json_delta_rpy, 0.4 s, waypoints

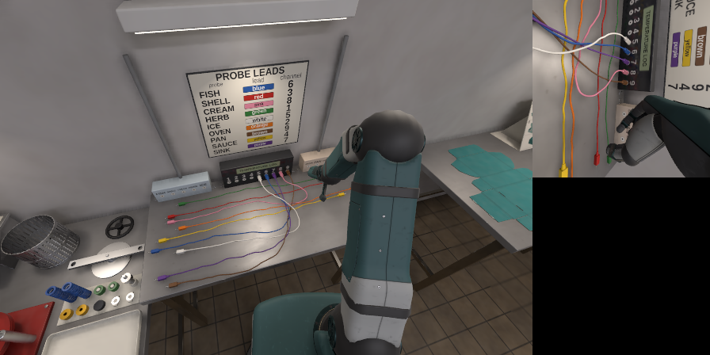R 629 -84 966, 31 -58 -76, 74 64 -18, 13, tips 15 27 124, 15 67 125, 6 43 74. Base. Head 0 48. Camera 19 172 1661, 67 -1 -74, -1 -100 0

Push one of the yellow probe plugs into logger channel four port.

{"arm": {"position": {"x": -4.0, "y": -103.4, "z": -50.6}, "rotation": {"roll": 10.2, "pitch": -4.0, "yaw": -21.1}, "thumb": {"thumb_x": 0.2, "thumb_y": 0.7, "thumb_z": 0.0}, "index": {"index_x": -0.7, "index_y": 0.0, "index_z": 0.0}, "middle": {"middle_x": -0.1, "middle_y": 0.0, "middle_z": 0.1}}, "head": {"pan": 0.0, "tilt": -0.1}}
